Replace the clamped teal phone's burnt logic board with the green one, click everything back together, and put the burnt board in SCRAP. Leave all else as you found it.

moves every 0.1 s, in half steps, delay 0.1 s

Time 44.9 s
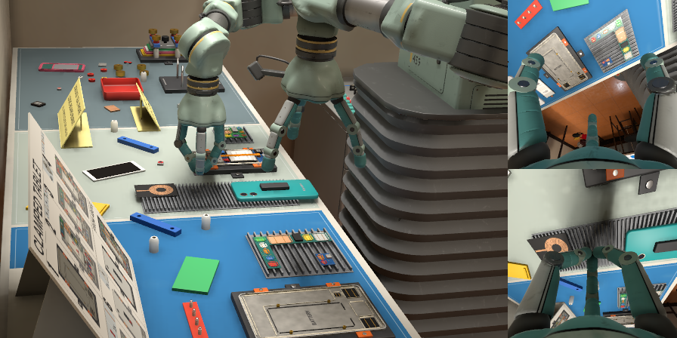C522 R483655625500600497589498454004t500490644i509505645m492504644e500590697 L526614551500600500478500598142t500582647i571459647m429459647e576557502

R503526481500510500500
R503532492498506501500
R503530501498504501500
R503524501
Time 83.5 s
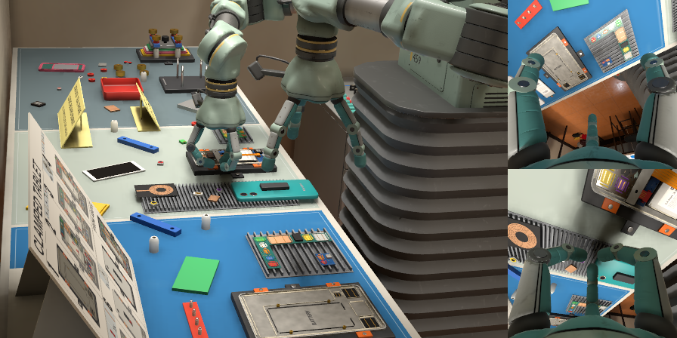C522 R492658637502600495600498503018t500483633i515508633m485509633e502591709 L526614551500600500478500598142t500582647i571459647m429459647e576556502

R500498597494528496500
R500500580494526496500
R500504554495526498500
R500512532495526498500
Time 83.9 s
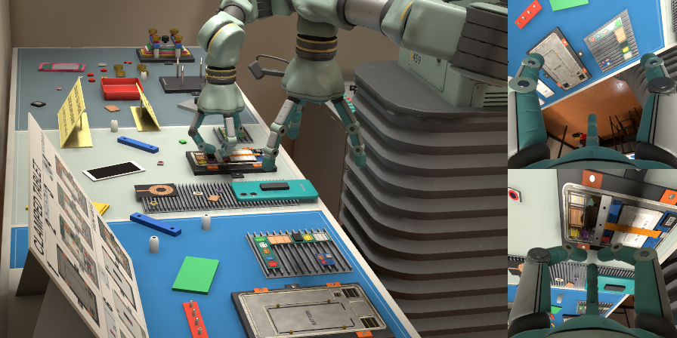C522 R492658655503599490599495486018t500483633i515508633m485509633e508592728 L526614552500600500478500598142t500582647i571459647m429459647e576556502

R502518514495520498500
R502524506497512499500
R501522502
R502520499500502500500
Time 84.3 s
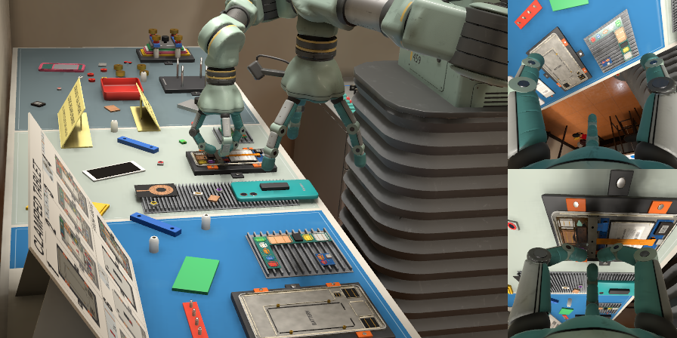C522 R491662659503599487596493474018t500483633i515508633m485509633e512595733 L526614552500600500478500598142t500582647i571459647m429459647e576556502

hold
R503504501
hold
Rt500505500i496498501m505497500
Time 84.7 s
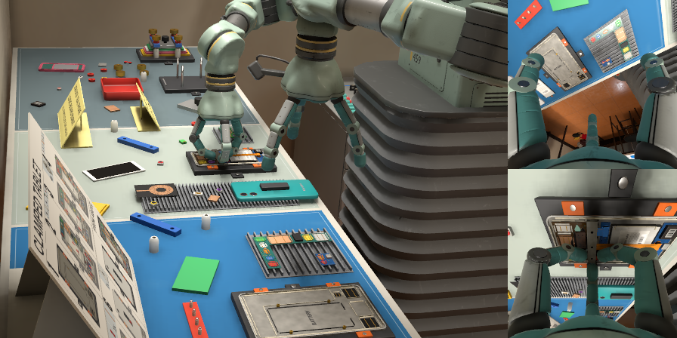C522 R492664659503599487596493473018t500483633i515508632m485509633e512596733 L526614552500600500478500598142t500582647i571459647m429459647e576556502

hold
Rt500505500
Rt500500499i496498500m505497500
Ri496497500m505497500
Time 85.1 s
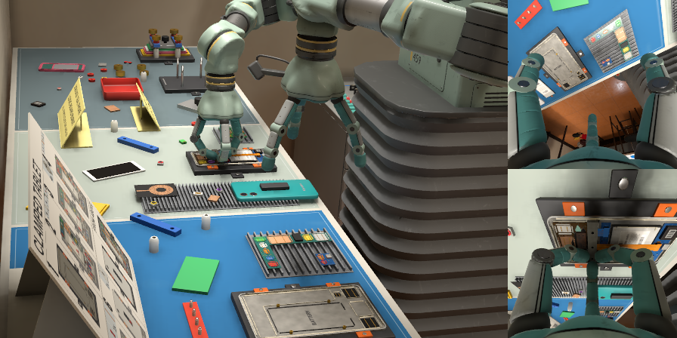C522 R491664659503599487596493473010t500487633i511507633m490506633e512596733 L526614552500600500478500598142t500582647i571459647m429459647e576556502

Ri500499500
Ri501501500m505497500
Rt500502499i497499498m502499498
Rt500504498i494497497m504498497
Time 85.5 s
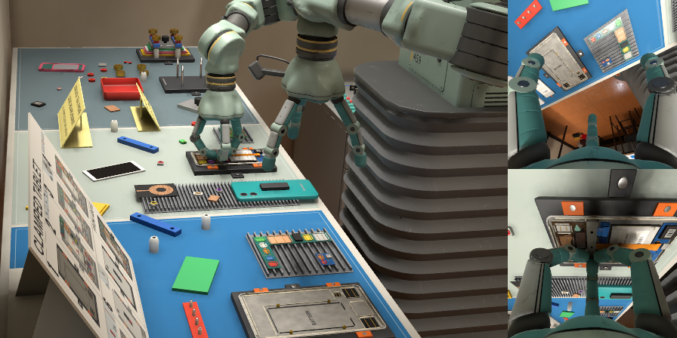C522 R492664659503599487596493473006t500486633i511506633m494503633e512596733 L526614552500600500478500598142t500582647i571459647m429459647e576556502

Rt500506497i491495495m505497495
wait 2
Rt500506497
hold
R502498499507500501500
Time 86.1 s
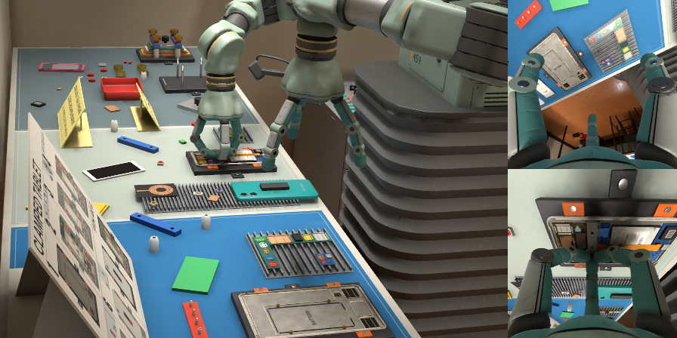C522 R491664659503599487596493473002t500487632i510506633m497501630e512596733 L526614552500600500478500598142t500582647i571459647m429459647e576556502

R503494497519500505500
R503490497525500507500
R503486497519500505500i491494494m504498497
R502484499
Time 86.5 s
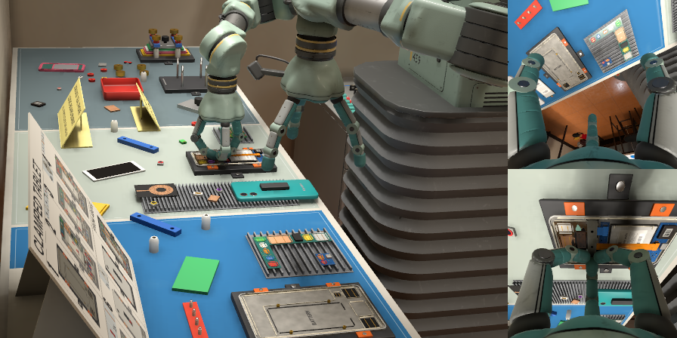C522 R491664659501600498596499473002t500488633i509506633m497501630e509594729 L526614552500600500478500598142t500582647i571459647m429459647e576556502

R502480499
R503482503
R503474501
R501474502
